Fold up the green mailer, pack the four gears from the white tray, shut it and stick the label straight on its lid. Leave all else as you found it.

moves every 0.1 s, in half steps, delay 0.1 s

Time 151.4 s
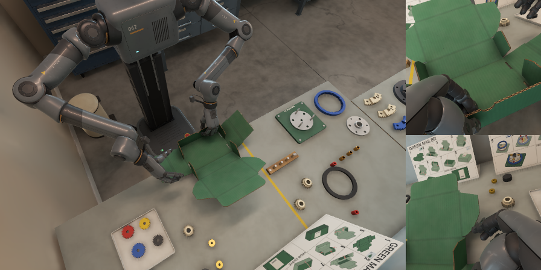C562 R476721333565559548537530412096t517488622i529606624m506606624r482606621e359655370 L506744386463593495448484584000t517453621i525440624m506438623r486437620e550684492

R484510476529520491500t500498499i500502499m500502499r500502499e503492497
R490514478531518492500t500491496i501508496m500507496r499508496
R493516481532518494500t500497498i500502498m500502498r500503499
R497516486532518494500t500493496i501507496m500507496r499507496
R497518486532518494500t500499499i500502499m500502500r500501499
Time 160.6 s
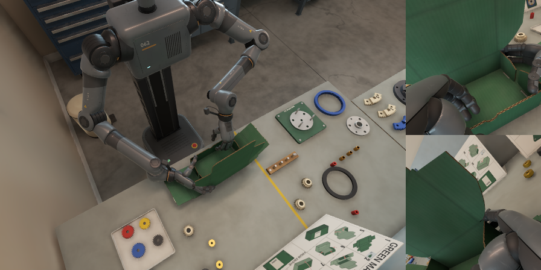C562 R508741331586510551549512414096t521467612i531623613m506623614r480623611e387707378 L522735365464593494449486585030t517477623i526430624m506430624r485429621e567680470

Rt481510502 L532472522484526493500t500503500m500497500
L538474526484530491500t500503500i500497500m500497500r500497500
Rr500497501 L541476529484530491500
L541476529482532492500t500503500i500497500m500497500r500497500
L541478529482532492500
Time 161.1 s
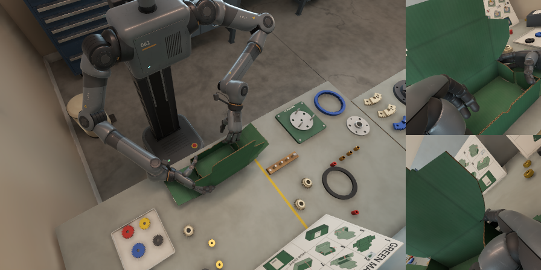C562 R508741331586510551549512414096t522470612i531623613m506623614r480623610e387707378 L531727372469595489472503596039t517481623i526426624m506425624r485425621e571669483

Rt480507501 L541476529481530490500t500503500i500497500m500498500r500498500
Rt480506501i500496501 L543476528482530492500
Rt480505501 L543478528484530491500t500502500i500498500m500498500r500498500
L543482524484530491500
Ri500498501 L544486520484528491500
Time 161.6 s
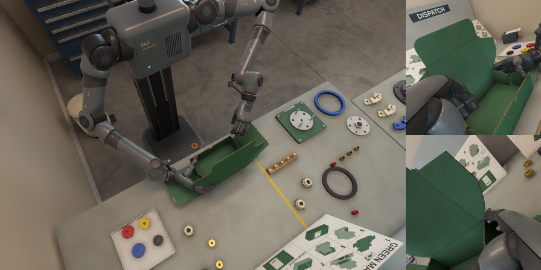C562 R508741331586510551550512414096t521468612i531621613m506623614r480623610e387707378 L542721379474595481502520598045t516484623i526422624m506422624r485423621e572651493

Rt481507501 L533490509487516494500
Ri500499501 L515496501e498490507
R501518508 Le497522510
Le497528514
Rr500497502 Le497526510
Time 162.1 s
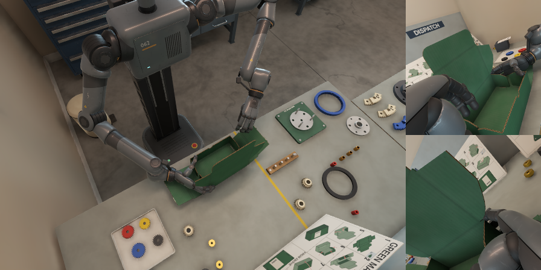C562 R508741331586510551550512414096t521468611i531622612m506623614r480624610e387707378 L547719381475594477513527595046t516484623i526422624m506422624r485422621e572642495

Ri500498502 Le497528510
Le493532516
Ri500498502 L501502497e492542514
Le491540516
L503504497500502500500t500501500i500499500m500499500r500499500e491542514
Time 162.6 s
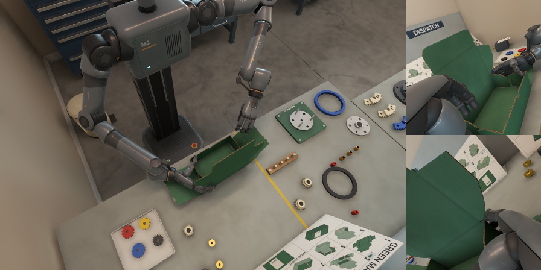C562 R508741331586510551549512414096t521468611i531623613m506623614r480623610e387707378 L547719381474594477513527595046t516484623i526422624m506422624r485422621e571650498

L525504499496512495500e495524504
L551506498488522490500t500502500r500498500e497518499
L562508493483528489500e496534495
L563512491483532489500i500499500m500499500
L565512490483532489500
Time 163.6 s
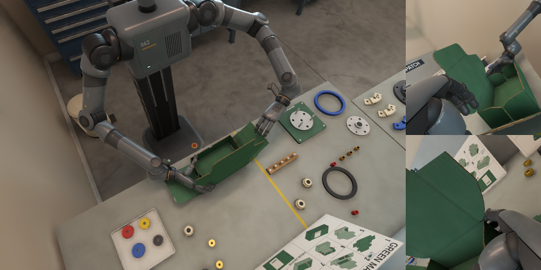C562 R508741332586510550549512414096t521468611i531621613m506623614r480623611e387707378 L573722379475590464557544569051t516487623i527419624m506419624r484419621e567674491

Ri500501500 L567514489483532489500
Rt481506501r500499500 L564514488485530489500
L542510492491518493500t500501500
hold
hold
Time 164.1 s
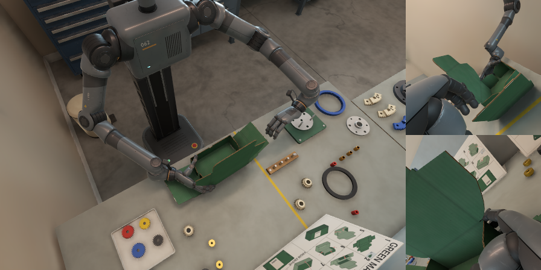C562 R508741332586510551549512414096t521468612i531623613m506623614r480623611e387707378 L587725377472586457574548547053t517488623i527419624m506419624r484419621e568679473

hold
hold
hold
hold
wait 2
L498530507500500504500
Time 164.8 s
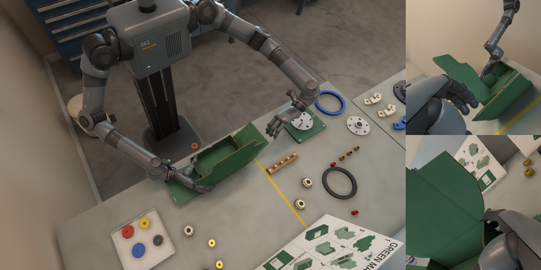C562 R508741332586510551549512414096t521468611i531623613m506623614r480623610e387707378 L587725377472586458574547548053t517488623i527419624m506419624r484419621e568679473

L497558514497500510500
L496570517498500511500e488524485
L496564512496500512500e490518480
L482540498492500514500e488520485
L469510480489498515500
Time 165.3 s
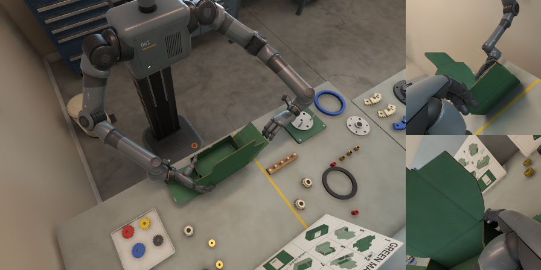C562 R508741332586510551549512414096t521468611i531623613m506623614r480623610e387707378 L585739381464582455569555546053t517488623i527419624m506419624r484418621e565683470

L461496472486498514500
L461496472486496514500
L461494472484494515500
L462492474482492513500
L462490474480492514500
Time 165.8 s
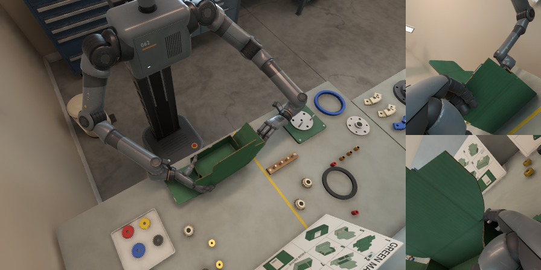C562 R508741332586510551549512414096t521468611i531623613m506623614r480623610e386707378 L575737374456570443559570540053t517488623i527419624m506419624r484418621e561690470

L462492474482490513500
L462494474485492512500
L462496474487494511500m500499500e484518502
L464496473489496511500
L465500475490496508500
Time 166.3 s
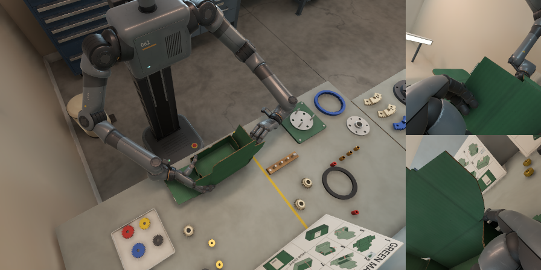C562 R508741332586510551549512414096t521468611i531623613m506623614r480623610e387707378 L564734367454555430548581532053t517488623i527419624m506418624r484418621e556696473

L467502476493496503500
Rt481507502 L468502478497496497500i500499501
L468504478500494494500
L469506480502492489500i500498501
L469504480504492483500i500497500
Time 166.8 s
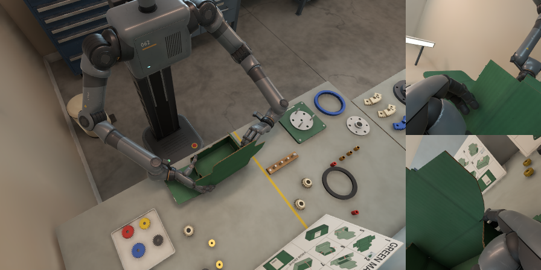C562 R508741332586510551549513414096t521467611i531623613m506623614r480623610e387707378 L556734362458553426547582531052t517488623i526421625m506418624r484418621e552700474

Rt481508502 L469504480508494477500i500496500e509490524
L471506481511494472500i500496500e518482525
Rr500499501 L476508483513492467500
L480510486512492465500
Rt481508502 L483512489510492466500
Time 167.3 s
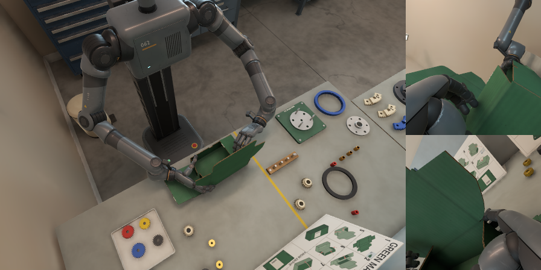C562 R508741332586510551549512414096t521468612i531623613m506623614r480624610e386707378 L549735358477567429563566542055t517488623i527416625m506418624r484418621e554697481

Rt481508502 L488518492508492465500
L492524497506492466500i500501500
L496526500500492472500
Rt481509502 L501528502495490476500i500502500e507488512
L507530506494490474500e509484514
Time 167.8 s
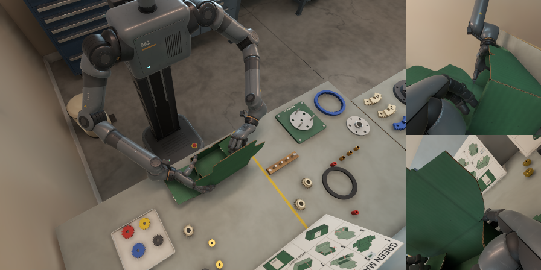C562 R508741332586510551549512414096t521468612i531623613m506623614r480624610e386707378 L547740357503573431575543550055t517489623i527417625m506418624r484418621e559691484

Ri500499501 L510526509496494472500t500499500i500501500r500501500e512478510
L512522508501496470500i500503500m500501500r500500499e510482509
L509516507505498468500t500498500i500501500r500501500e491508514
Rr500498501 L506508504506498470500t500495500i500503500r500503500e470534518
Rt481508501i500497501 L508508503506498472500t501488499i500507500m500503500
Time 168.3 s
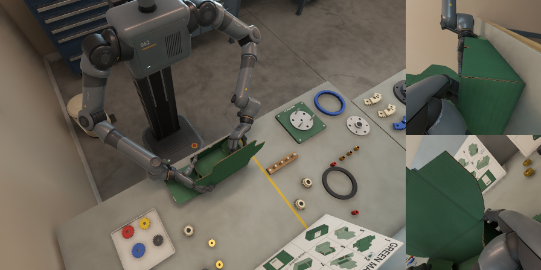C562 R508741332586510550549512414096t521468612i531623612m506623614r480624610e386707378 L550745359526568431582523553054t517487623i527416625m506418624r484419621e561688487

Rt481507501 L510508498506498476500t501478497i499513499m500506499
L511508496507498484500t502473494i499517498m500508499r500501500
Rr500497501 L510504494506498489500t502478494i499515498m500506499
Rt481506501 L507502491507498491500t501492498i499509499m500502500
Ri500499501 L502504489507500484500t500496500i499510499m500507500r500504500
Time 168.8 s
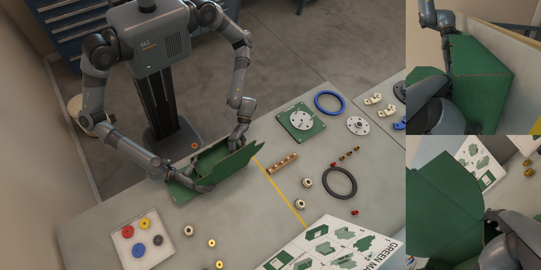C562 R508741332586510550549512414096t521469612i531622613m506623614r480623610e386707378 L552746360538567436583506555019t518462619i526427624m506427623r485422621e554696489

Rt480505500 L501506487508502477500t499501501i499508499m500505500r501509500
L501508485510502470500t500497500i499508499m500505500r501510500
Rt480504499 L502512482512502465500t500495499
Rt480503499 L502514484512500463500t500489496i499508498m500502499
L502516484512500463500t500486495i499509498m500502499
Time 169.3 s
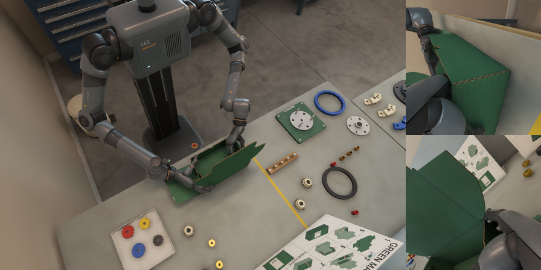C562 R508741332586510549548512413096t521470612i531623612m506623614r480624610e386707378 L552746358552561440582482554020t519467622i526429624m506432623r486432621e549701485

Rt480502498i500497502 L505516485510500475500t501474488i499515496m500505498
Rr500497502 Lt500470486i499516496m500505498
Rt480502498 L510514494498500505500t500468485i498519496m500507499r500502500
Ri499496503 L511514496491498516500
Rt480502498r500496503 L511512496489498521500m500504499r500502500
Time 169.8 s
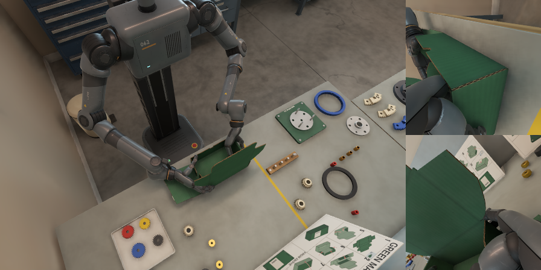C562 R508741332587510549548512413096t521469612i531624612m506623614r480624610e386707378 L551746357557557440581474553018t520467622i526429624m506437622r486434621e547703483

L512510498490498523500
Ri499495503 L514508497489498526500
L511506496489498528500t502472487m500507498
Ri499495503 L508506493497500510500
L500506489509500486500t504472487i499520494m500511497r500502500
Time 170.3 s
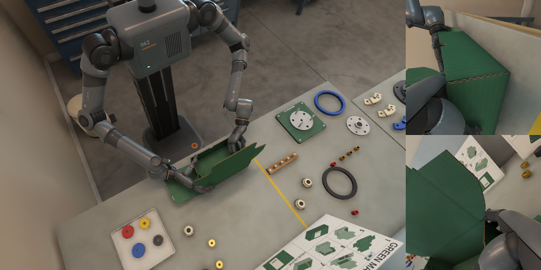C562 R508741331587510548547512413096t521468611i531623613m506623614r480623611e386707378 L553746357544561434583499555013t516462620i526431624m506435623r486435621e551699487

L496508489517500472500m500512496r500503500
L495508487518500469500
Rt480502498i499495503 L498510488517500472500i499515495m500508497
L496508491512500476500t505472486i499512496m500507498r500502500
L497508493507500484500r500502500
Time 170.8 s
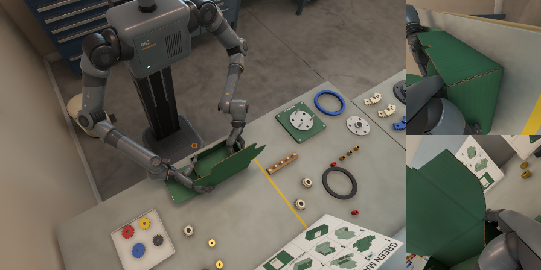C562 R508741331587510548547512412096t521468611i531623613m506623614r480623611e386707378 L553747357558557442580472553005t517461620i525438623m506441621r486438621e548702483

Lr500502500
Ri499494502r500497501 Li499513496
hold
hold
R505510507496492500500t480503498
R510502509501492502500t480503499i499497503
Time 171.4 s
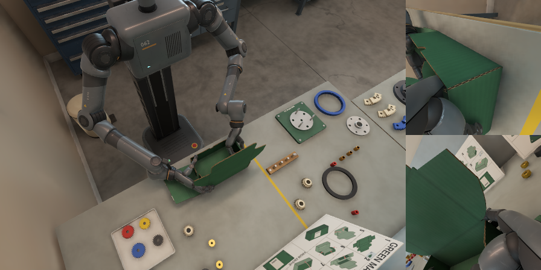C562 R508741331587510548547513413096t521468611i531621613m506623614r480623610e386707378 L553746357561555443579468553005t517461621i525438623m506441622r486440621e547703482

R513494512503492501500t491504501i500501500r500500501
R514490514503492501500t498507504m500499500r500500501
R516488513503494501500t502510506i500497501m500498501r500498501e500486478
R516488507504494500500t503507505i500497502
R512492504507496502500t503496498i500500501m500501500r500496502 L497508497502500499500
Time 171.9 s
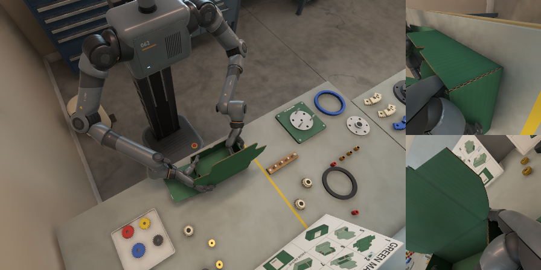C562 R509738332586511550548518414096t515475615i531622612m506622614r480627608e383702372 L553746357561555443579468553005t517461621i525438623m506441622r486440621e547703482

R509494501505496502500t502494498i500503499m500500501r500499501
R489496487495494504500t501498500i500501500m500501500 L496508495
R464498469483490506500t500507504i500494503m500497501r500498501
R446502454476490509500t499518508i499488506m500494502r500496502
R439502453471492509500t499511505i500492504m500496502r500498501
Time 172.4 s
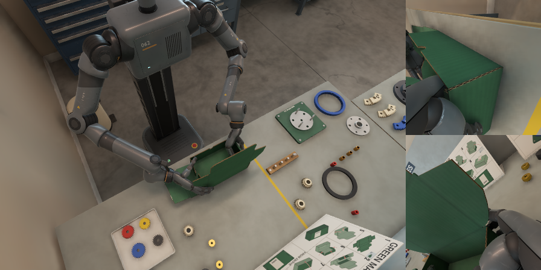C562 R505737328583518553550515415096t517476617i531621614m506621615r480625609e382699370 L553746356560555443579468552005t517460621i525437624m506441622r486440621e547703482

R442500456471492507500t500509503i500492504m500493504
R448498460472490506500t501497498i500504499m500501501
R451494463471488503500t501498499i500501501m500498503r501495505
R456492468470488499500t501500500i499495504m500497503r501489508e495498504
R459490471469486497500i499490506m500489506r501488508e496498501
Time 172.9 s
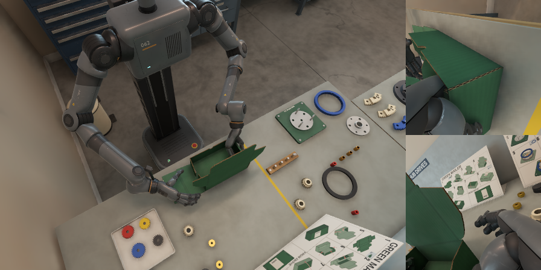C562 R490737317577537552557495418096t517484620i530616617m506617619r481621612e377698371 L553746356561555443579468553005t517460621i525437624m506441622r486440621e547703482

R461486472468486500500t500502501i499489506m500488505r501487507e498500501 Li499513496m500508496
R462486474468486500500i499491504m500489503r501488504e498500501
R462486474469486497500i500496502m500496501r501489502e499498498
R463488476469486497500t500505502i499493501m500494500
R465488477469486497500t500510502m500495500r501494500
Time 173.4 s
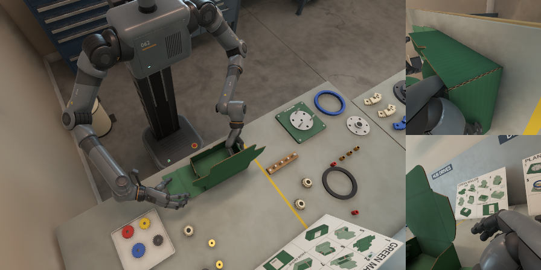C562 R479734310572551548567471431096t517487622i529603625m506603624r483601621e376697371 L553746356561555443579468553005t517460621i525437624m506441622r486440621e547703482

R468492482469486497500m500495500r501494500
R470498490468486495500t499508500i500496499m500495500r501494500
R473504496467486493500t499505500i500496500m500495500r501494500
R474506499467486491500t500506500i500495500m500493500r501494500
R475508503469486493500t500506500i499495500r501494500
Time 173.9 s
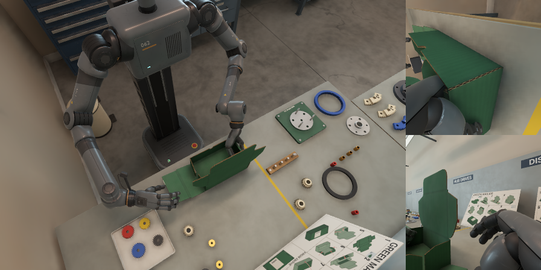C562 R470733307569561539572450452078t517499623i528594625m506594624r483592621e377698372 L553746356561555443579468553005t517460621i525437624m506441622r486440621e547703482

R475510503469486493500t500507500i499494500m500494500r501494500
R477510502467486493500i499490500m500495500r501495500
R477510502467486491500t500507500i499494500m500494500r501495500
R478510504467484491500t500510500i500496500m500490500r500495500
R479514506467484493500t500506500i499494500m500494500r501494500
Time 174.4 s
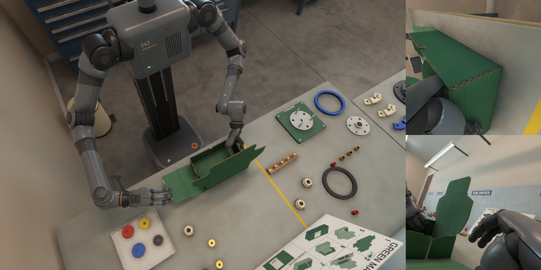C562 R463736308569567528572434480059t517509623i527583625m506585624r484584621e378700374 L553746356561555443579468553005t517460621i525437624m506441622r486440621e547703482

R481518507467486493500t500508500i499490500m500495500
R485524510467488493500t500505500i499494500m500494500r501494500
R488530513467488493500t500509500i499495500m500490500r501494500
R491536516467488493500t500509500i499494500m500494500r501494500e506506504 Li499512496m500509496
R494542517467488493500t500510500m500495500r501491500e507506506
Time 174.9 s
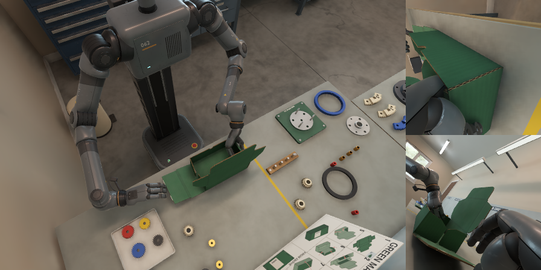C562 R459742310571569515568428511037t517520624i526574625m506573625r485575621e380702375 L553746356561555443579468553005t517460621i525437624m506441622r486440621e547703482

R496544517467488491500t500504500i499493500m500494500r501494500e509510507
R496544517467488491500t500503500i499494500m500493500r501491500
R498540516467488493500t500503500i499494500r500495500
R499530513477492496500t500503500i500496500m500495500r500495500
Rt501500501
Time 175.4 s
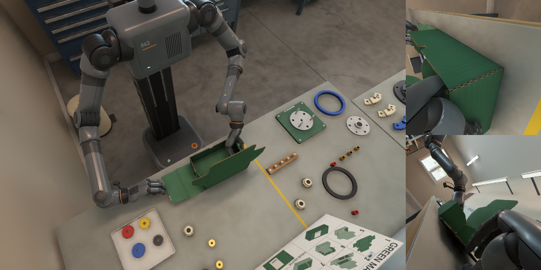C562 R458752314575566501561431539013t516534622i525563625m506565624r486564621e382704377 L552746356560555443579468552005t517460621i525437624m506440622r486440621e547703482

Rt502499501i500496499
Rt503508497i499491497m500496498
R501508504t504513495i499488496m500494497
R498504507501502502500t501491503i500503501m500500501
R495496510501506502500m500503502
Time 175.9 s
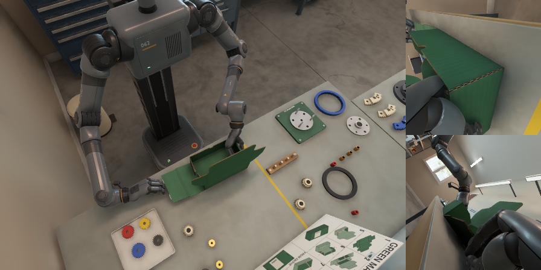C562 R457753315574567501561432541000t517544619i524554622m506558622r486562621e382705378 L552746356560555442579468552005t517460621i525437624m506440622r486440621e547703482

R491494514500508500500t500488504 L503510503500498504500
R489498517502510499500t500489503 L506510504496498512500e495500510
R489500517503510501500t501490503 L508512505493498516500t504472485m500510495
R491500516501508502500t502490503 L511512506493498516500
R494500511501506502500t502490502 L510512505497498510500
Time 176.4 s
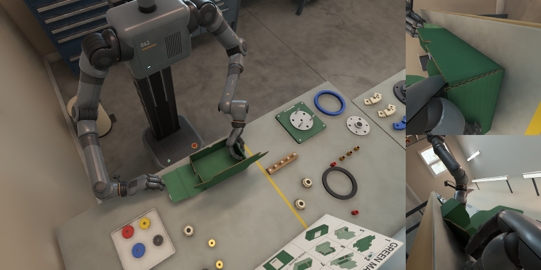C562 R455752319574567495564432536010t515535623i525561625m506562625r486562621e377706385 L553746356555557440581478554004t516459620i525437624m506439622r486440621e547703483

hold
Rt502491502 L505510502503500501500
Rt502492502
R500506500t502492502 L503510501m500512494
hold
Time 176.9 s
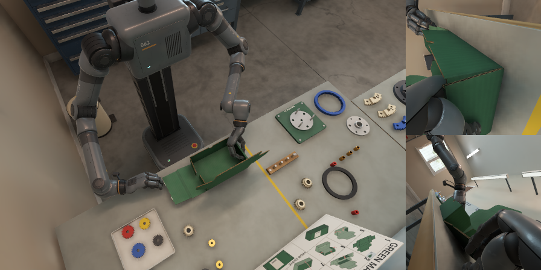C562 R455751320574567493565432535012t517533624i525561625m506562625r486562621e375706388 L553746357553558439582481554004t516459620i525437624m506439622r486440621e549701485

R505510496503498501500
R512512491503494501500t502492501
R521514492t502491501
R524514495500496500500
R523510500t500488502
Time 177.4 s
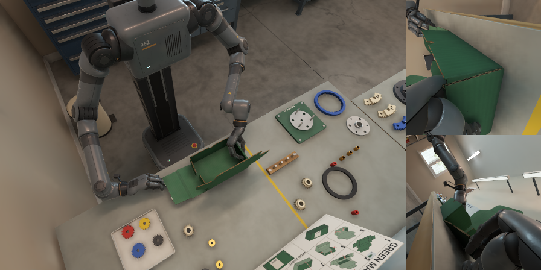C562 R457751319574567496564432536010t518535623i525561625m506561625r486562621e377706385 L553747357554558439582481554004t516459620i525437624m506439622r486440621e549702484

R523508504t500485502i500503500m500504500r500502500 Lt506474486i500512497
R526498505503500501500t499484503i500505501m500506501
R529488504504498500500t499485502i501507501m500508501r500502500
R534482500506496500500t499484501i501511501m500512502r500504500
R536480499t499491500i501510501m500510502r500501500 Lt507471485i500509497
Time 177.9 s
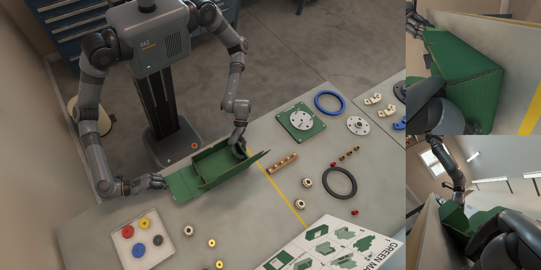C562 R460749319574567498563431536021t518522625i525560624m506560622r486564621e378706385 L555747357554558439582480554004t516460621i525439624m506441622r486440621e549701485

R536478499504496500500t499498499i501516501m500516503r499506500 Lt507470484i500508497
R539480500505496502500t499507499r500503500 Lt505472486i499516493m500504499
R540480498505496502500t500502499i502518500m500518502r499508500
R535482497505496502500t500502500i501511500r500504500e506494483
R525486497t500498500i501510500m500511501r499506500 L492510495m500505498
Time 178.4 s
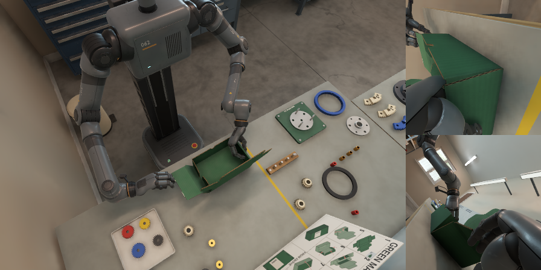C562 R468742318575566503561429536042t517520624i527579624m506578625r485572621e381706381 L555747357554558439582480554004t516461621i525440624m506442622r486440621e549701485

R516496498t500497500i500503500m500506500 L491510493504502499500
R512500498503500501500i500495500m500501500r500503500 L490510491505504496500
R511496496i500499500m500503499r500503500 L495510491505504496500
R511498496502498499500t500506499i500497500m500498499r500503500 L497510493505502496500
R510498498t501512498i500496500m500495499 L498510494505502496500
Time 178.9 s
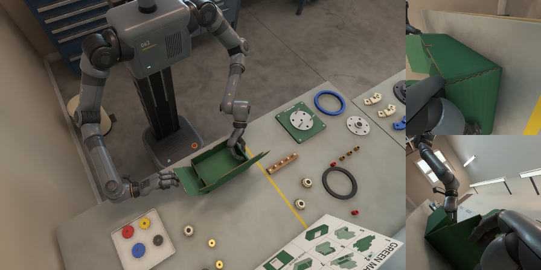C562 R471740318575566505561429535050t517517624i527582624m506586625r485577621e382705379 L554747355555557439582477553004t516461621i525439624m506442622r486440621e549702483

R510498498t501514498i500493500m500494500 L498510494504502494500
R512498498503500501500t501513497i499492499m500495499 L500510494504504494500
R512500498t500505499i500496500m500497500 L499510492505504496500
R509500496502498499500t499494501i500499500m500498500r500499500 L499510492505502496500
R509500496t499482503i501506501m500501501r500501500 L498510494505502496500
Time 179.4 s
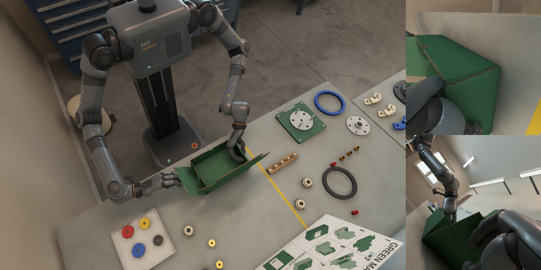C562 R474739318575566507560428534027t518533621i526574624m506579624r485579621e383705378 L553746354556556439582473550004t517461621i525438624m506442622r486440621e549702481

R510498498t499486503i500502501m500497501r500497500 L498510494504502494500
R510498498502500499500t500487501i501506500m500503501r500503500 L497510493504502494500
R509498496t500493500 L497508493505504496500
R507500497502498499500m500505500
Ri500501500
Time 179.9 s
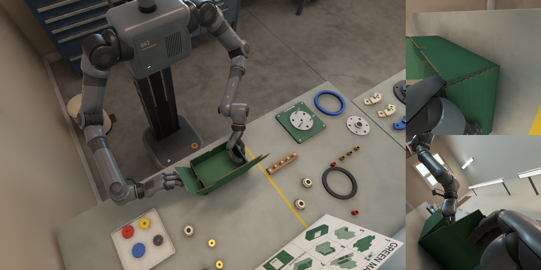C562 R476739318575565508559427534050t517514624i527581625m506580625r484581621e385705377 L553746352557555439582469548004t517461621i525438624m506442622r486440621e550702479

Rm500502500
L500510500
Lt503474487i499516494
L499512498504500499500t502481492i499512496m500503499
Rm500501499 L499516496t501488496i499507498m500501500
L498518494504498499500t500493498i500504499m500499501
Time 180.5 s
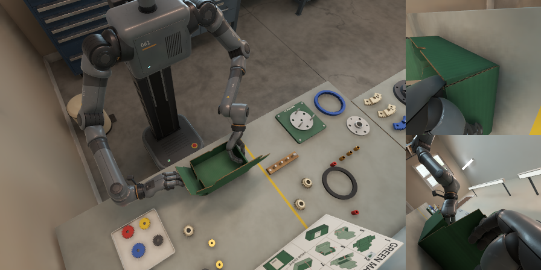C562 R476739318575565509559427534052t517513624i527581625m506582625r484581621e386705376 L553746352557555439582468548005t517462621i525438624m506442622r486440621e550701478

L500520494504498500500t500495498i500502499m500498500
Rm500501500 L500522494t500496499i500501500m500497501
L498518494t500497499i501500500m500497501
L499516496t500498499m500497501
Rm500500501 Lt501498500i500499500m500498501
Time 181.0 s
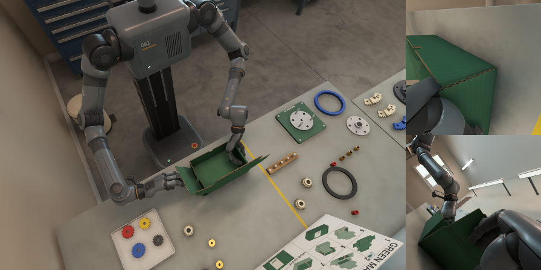C562 R476739318575565509559427534052t517513624i527581625m506582624r484581621e386705376 L552748351557557441582468548010t516464622i525437624m506439623r486440621e549702476

L499514498500498500500t501499500
hold
R503502497t500499500
R515498488501500497500
R530492478504500494500i500501500m500501500r500501500 Lt500499500
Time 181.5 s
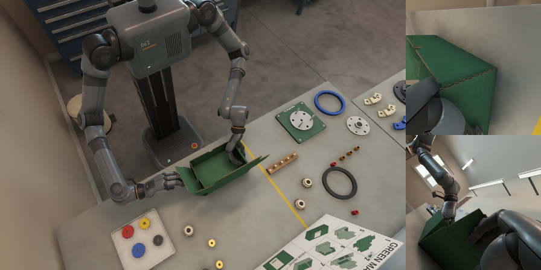C562 R476739318576565509559427534052t517512624i527581625m506581625r484581621e386705376 L552749351557558441582468548012t516465622i525436624m506438624r486440621e550702476

R539488474505500492500
R541490478505502492500m500502500
R541492489505502492500
R538494498505502490500
R539496506505502490500
